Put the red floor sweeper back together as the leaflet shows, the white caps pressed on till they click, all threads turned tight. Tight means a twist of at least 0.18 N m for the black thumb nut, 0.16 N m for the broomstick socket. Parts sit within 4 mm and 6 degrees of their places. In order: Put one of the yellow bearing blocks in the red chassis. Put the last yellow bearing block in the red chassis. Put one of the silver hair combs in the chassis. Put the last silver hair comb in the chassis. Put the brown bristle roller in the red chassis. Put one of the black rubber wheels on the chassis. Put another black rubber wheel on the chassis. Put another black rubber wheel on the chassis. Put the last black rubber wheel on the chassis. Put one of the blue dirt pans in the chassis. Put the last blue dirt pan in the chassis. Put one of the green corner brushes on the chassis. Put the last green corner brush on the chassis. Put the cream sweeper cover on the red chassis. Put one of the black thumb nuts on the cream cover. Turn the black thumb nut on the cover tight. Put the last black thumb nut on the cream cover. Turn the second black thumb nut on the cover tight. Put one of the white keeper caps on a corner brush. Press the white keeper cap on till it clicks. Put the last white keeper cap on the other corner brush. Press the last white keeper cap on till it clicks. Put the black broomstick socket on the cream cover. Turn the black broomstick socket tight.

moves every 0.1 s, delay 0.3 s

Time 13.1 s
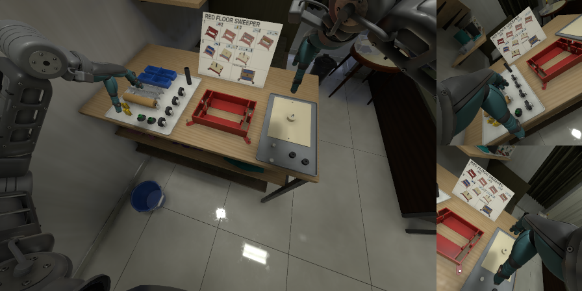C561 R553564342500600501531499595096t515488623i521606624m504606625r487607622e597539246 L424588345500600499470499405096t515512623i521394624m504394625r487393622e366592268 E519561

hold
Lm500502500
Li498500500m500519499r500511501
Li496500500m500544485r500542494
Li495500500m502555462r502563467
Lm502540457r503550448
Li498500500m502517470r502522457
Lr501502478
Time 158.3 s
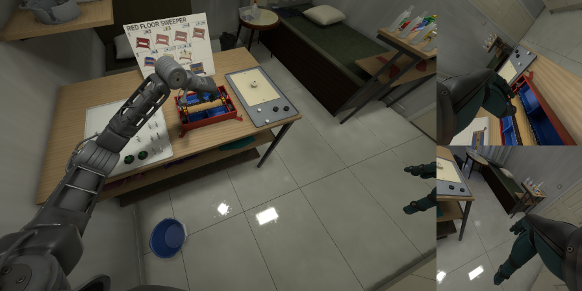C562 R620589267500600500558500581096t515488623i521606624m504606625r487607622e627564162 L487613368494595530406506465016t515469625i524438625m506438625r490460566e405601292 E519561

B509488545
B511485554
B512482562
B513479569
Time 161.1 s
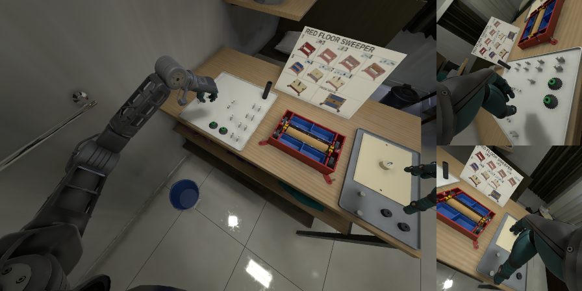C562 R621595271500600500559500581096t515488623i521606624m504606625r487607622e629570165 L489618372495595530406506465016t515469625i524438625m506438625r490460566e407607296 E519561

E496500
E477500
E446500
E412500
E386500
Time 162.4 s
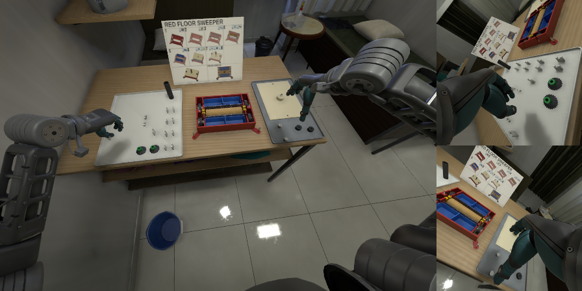C562 R564592338500600500490500600096t515488623i521606624m504606625r487607622e639567264 L398615327476595519453506412016t515469625i524438625m506438625r490460566e387604215 E476561

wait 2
L504508499498499497500t500507500i500493500m500493500
L509517497495498493500t500509500i500491500m500491500
L514528496493497489500
L517533495492496488500
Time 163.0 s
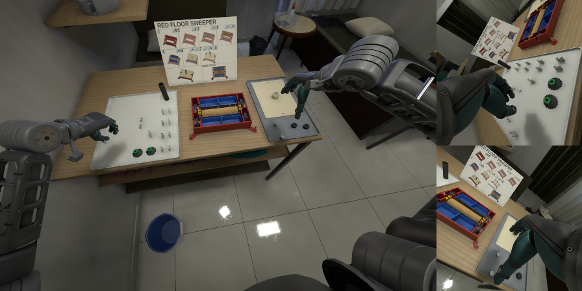C562 R560592341500600500487500599096t515488623i521606624m504606625r487607622e638567269 L396617323477596516457505410023t515472625i524434625m506434625r490460566e388604211 E475561

L517536495492496488500
L515534495492496488500
L510529497494497491500
L506521498497499495500
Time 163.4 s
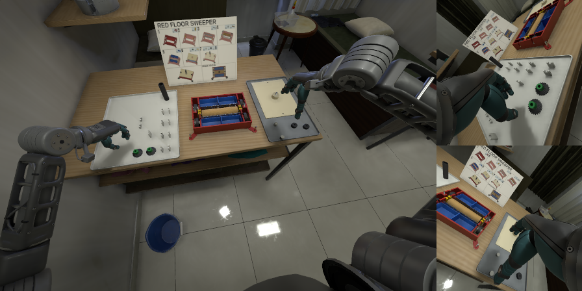C562 R560592340500600500487500599096t515488623i521606624m504606625r487607622e638567269 L403631320493600505462502407034t515478625i524429625m506429625r490460566e391609211 E475561

L503511499499500498500
hold
L499500501
hold
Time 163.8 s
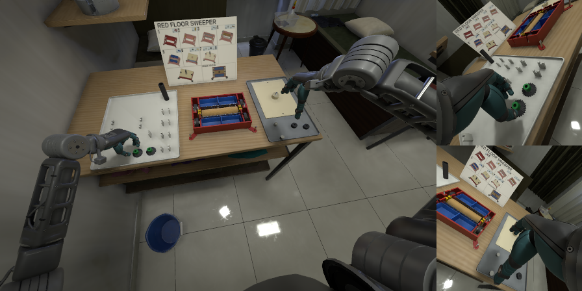C562 R560592340500600500487500599096t515488623i521606624m504606625r487607622e638567269 L406638319500600500464500407034t515478625i524429625m506429625r490460566e393612210 E475561

hold
L500503501
L499507502
L499512502
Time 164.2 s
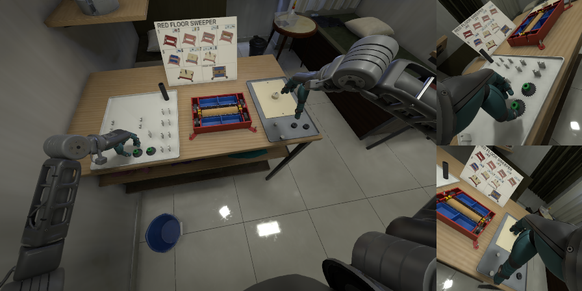C562 R560592340500600500487500599096t515488623i521606624m504606625r487607622e638567269 L405638320500600500464500407034t515478625i524429625m506429625r490460566e393612211 E475561

L500513501
L500511501
L500508501
hold
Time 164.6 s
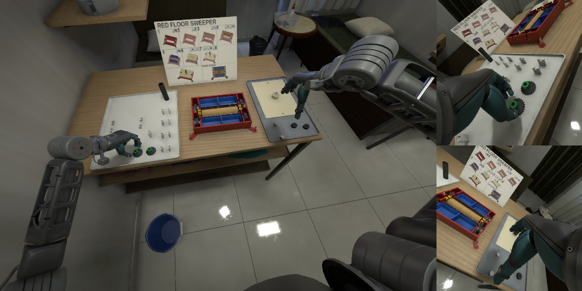C562 R560592340500600500487500599096t515488623i521606624m504606625r487607622e638567269 L405643320500600500464500407034t515478625i524429625m506429625r490460566e394613211 E475561

L500502500
hold
Lt500494500i500505500m500505500
hold
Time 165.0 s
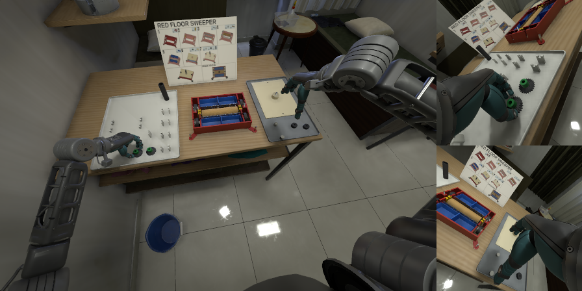C562 R560592340500600500487500599096t515488623i521606624m504606625r487607622e638567269 L405644320500600500464500407034t515478625i524429625m506429625r490460566e394614211 E475561

Lt500494500i500505500m500505500
Lt500495500i500505500m500505500
Lt500495500i500505500m500505500
Lt500496500i500505500m500506500
Lt500495500i500505500m500506500
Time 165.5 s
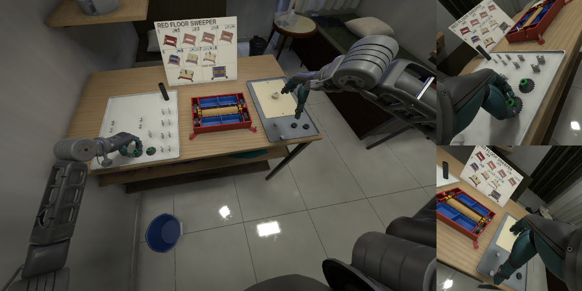C562 R560592340500600500487500599096t515488623i521606624m504606625r487607622e638567269 L405644321500600500464500407022t515472625i524434625m506434626r490460566e394614211 E475561

Lt499500500i499505500m500501500
Lt500498499i499502500m500502499
Lt500493498i499502499m500503498
Lt501489497i499502499m500505498r500500497
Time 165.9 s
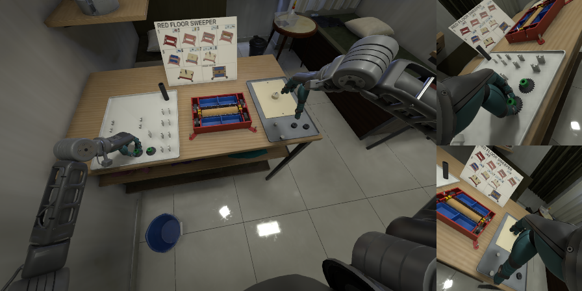C562 R560592341500600500487500599096t515488623i521606624m504606625r487607622e638567269 L405644321500600500464500407013t515469625i524440626m506440626r490460566e394614211 E475561

Lt501492498m500504499
Lr500500497
Lr500500497
Li500503499m500504498
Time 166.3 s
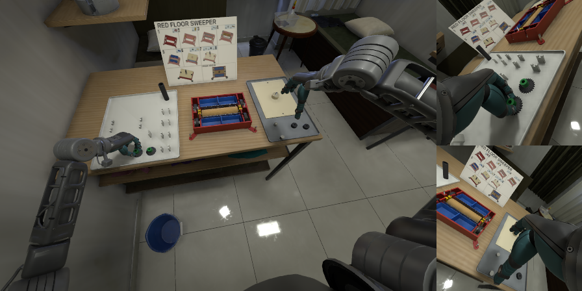C562 R560592340500600500487500599096t515488623i521606624m504606625r487607622e638567269 L405644321500600500464500407012t515467624i524440626m506440626r490460564e394614211 E475561

hold
Lr500499498
L500495500i499503499
L501486500500499500500t501492498r500499498
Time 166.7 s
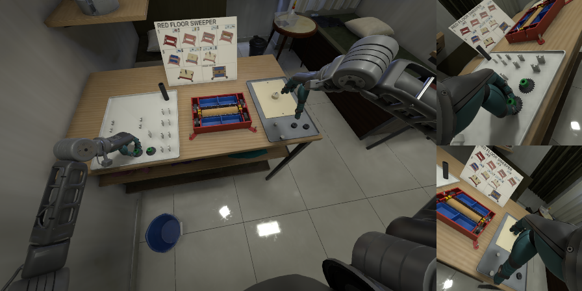C562 R560592340500600500487500599096t515488623i521606624m504606625r487607622e638567269 L405644321500600500464500407012t515467625i524440626m506440626r490460561e394614211 E475561

L508479503500496500500i499504499r500499498
L520477507500492500500
L535479512500488500500
L546483516500484500500
